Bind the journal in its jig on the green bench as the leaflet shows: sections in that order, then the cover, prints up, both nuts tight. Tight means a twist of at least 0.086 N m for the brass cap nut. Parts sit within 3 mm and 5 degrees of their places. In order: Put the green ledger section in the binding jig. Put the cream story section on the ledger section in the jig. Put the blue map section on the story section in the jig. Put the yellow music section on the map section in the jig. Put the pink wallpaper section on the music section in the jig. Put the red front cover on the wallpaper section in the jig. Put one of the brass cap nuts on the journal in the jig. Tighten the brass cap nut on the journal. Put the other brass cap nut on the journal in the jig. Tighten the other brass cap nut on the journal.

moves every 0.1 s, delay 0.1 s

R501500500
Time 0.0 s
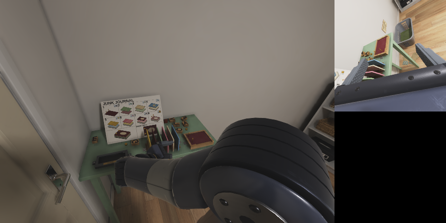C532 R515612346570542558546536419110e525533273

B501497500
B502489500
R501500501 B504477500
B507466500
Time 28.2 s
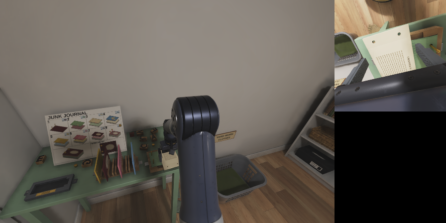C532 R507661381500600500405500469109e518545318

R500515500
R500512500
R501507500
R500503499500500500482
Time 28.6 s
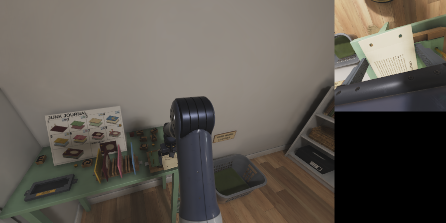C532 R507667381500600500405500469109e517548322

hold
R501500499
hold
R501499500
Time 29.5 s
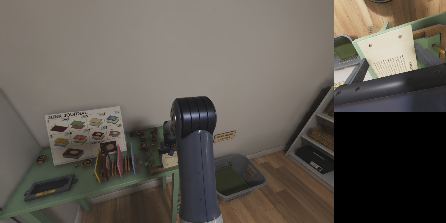C532 R507663381500600499403500475104e517547320

R489484505500540500500
R488491506500543500500
R487496506501544501500
R486499506501544501500
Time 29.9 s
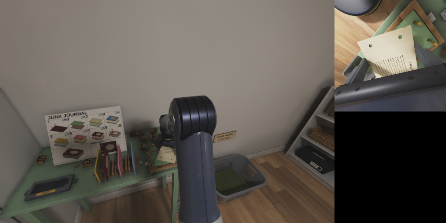C532 R502656384501600499405501532104e516546318

R486500507501544501500
R487500507500542500500
R488500506500539500500
R492500504500528501500
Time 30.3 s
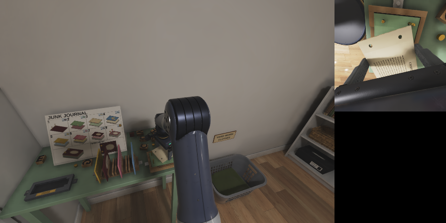C532 R496656387500600500444500583104e513547321

R495499502501518501500
R498499500501509500500
hold
hold
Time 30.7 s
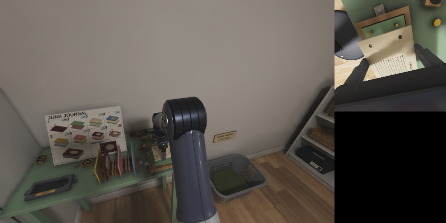C532 R493656388500600500472500596104e512548321

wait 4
R500499499500501500500
hold
hold
hold
R500500499
R498500498
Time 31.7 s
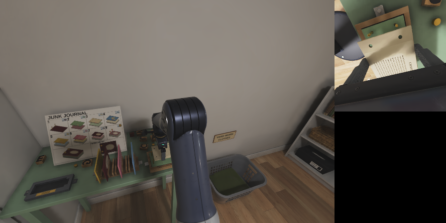C532 R493656388500600500473500596104e512548321

R496501498
R495500498500499499500
R495500498
R495501498
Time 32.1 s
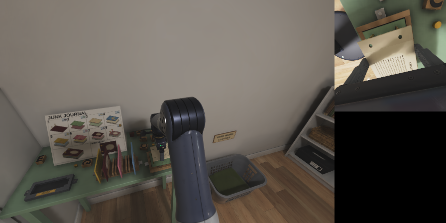C532 R491656388501600500472500596104e511548321

R496501498501500500500
R496501498
R497501498
R499503499
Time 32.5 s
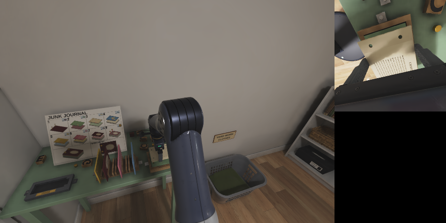C532 R489657387501600501472499596104e510548321

R500504500
R501505500
R501505499
R501504499
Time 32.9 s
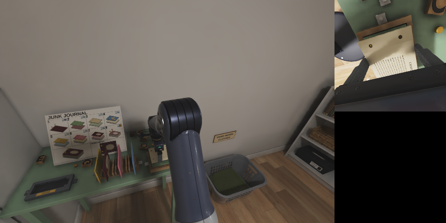C532 R489659387501600501472499596104e509549322

hold
R500500500
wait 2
R501507499
R501514499
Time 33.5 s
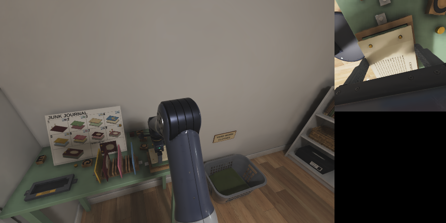C532 R489660387501600501472499596104e509550323

R501515499
R501510499500500500510
R501505499
hold
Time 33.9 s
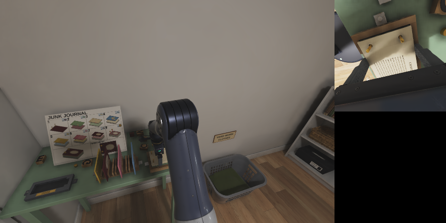C532 R489666387501600501472499596105e508552325

hold
R500498500
R500488500
R500477499501499500460
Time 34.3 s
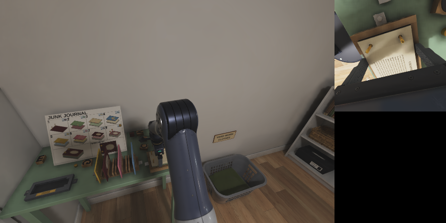C532 R489666387501600501472499596110e508552326

R497467494503493498460
R491462489506484496460
R483465483511473494460
R477472478514464492460
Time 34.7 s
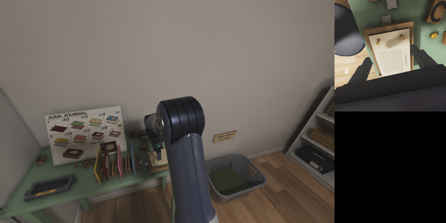C532 R486652384504600509456494590086e509546316

R473477475516458490460
R473481475517458490460
R471488474517457490462
R470494473517457490500
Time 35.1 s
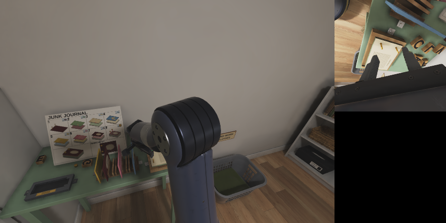C532 R474643374504593536411487544050e510538298

R472501475516459491500
R474504476515463492500
R480504482511473494500
R487502488507482496500
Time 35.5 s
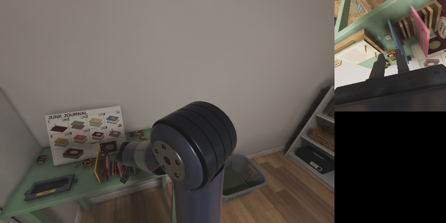C532 R462643363489582555401497484025e511535288

R495501495503491499500
hold
R500500500
hold
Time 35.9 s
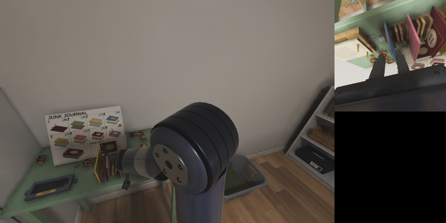C532 R460644361484580557404500473025e511535287

R501501501
R500509507
R497517513
R496519514
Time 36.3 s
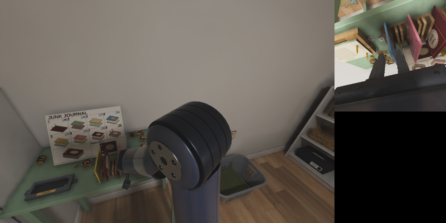C532 R459646363484580557404500473025e510536289

R498515512500500500475
R500508506
hold
hold
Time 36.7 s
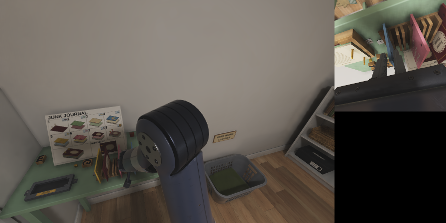C532 R458652367484581557404500473012e504538295

hold
hold
R501497500
R501488500
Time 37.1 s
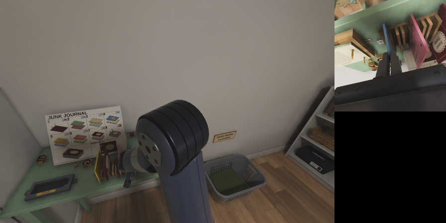C532 R458652367484581557404500473005e504538295

R501477500500501499500
R503466500501500497500
R507461500502500494500
R517471501505500485500
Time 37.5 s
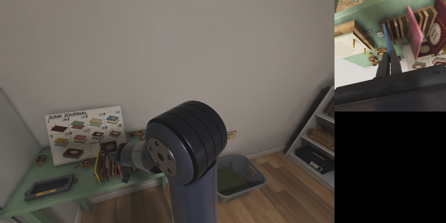C532 R459641367486581558404503473005e509536290

R527486502508499475500
R534497504511499468500
R538503504512499463500
R539507504513499462500
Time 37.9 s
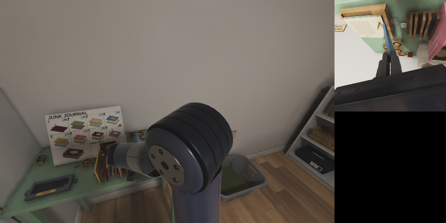C532 R473636368521569569417550475005e507536289

R539510503513499462500
R540514503513499461500
R539517503513499462500
R537522502512499464500
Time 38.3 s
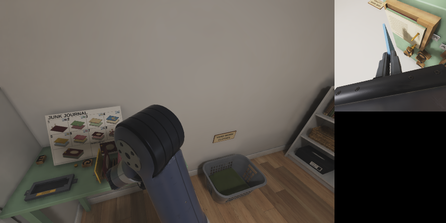C532 R488640369548539578453587486005e495542296

R533526501510499469500
R526529501508499476500
R518530500506499482500
R511525500503500490500
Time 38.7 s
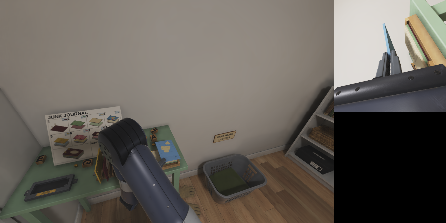C532 R500652370556505583494600498005e474561315

R505517499501500496500
R502508499
hold
hold
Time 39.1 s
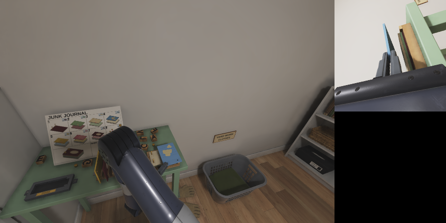C532 R502658370556500583501600500005e468574322

hold
R501507500
R501514500
R501514500
R501511499500501500517
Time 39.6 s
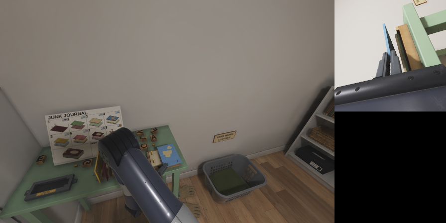C532 R502661370556500583500600500005e466577323

R501506499
R501502500500500500500
hold
R500500498
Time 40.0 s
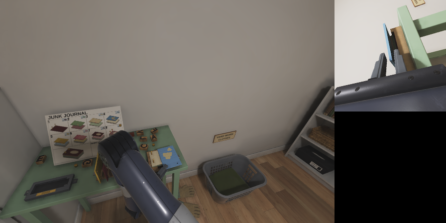C532 R502664370557500582500600500022e465580325

R495500490
R490498482499500501540
R489488481495503507540
R492479486490506514540
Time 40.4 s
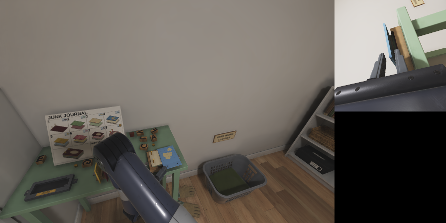C532 R499664366557500582500600500024e462579320

R499475493484509521540
R504477501480511526540
R509482509478512530540
R512488515477512530540
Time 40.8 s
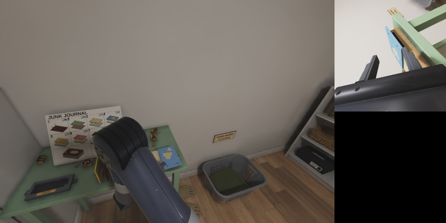C532 R498654363561541568464590477064e489547305

R513494520477511530540
R513499524478511530533
R513504524478512530500
R512508522478512529500
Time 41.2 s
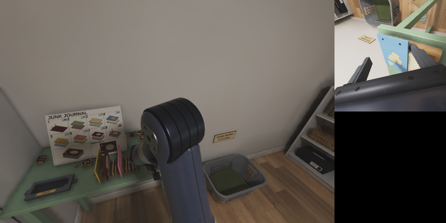C532 R503652371545580541429559462095e506540302

R509511519480510527500
R506514516482509525500
R503512511487507519500
R501508505492504512500
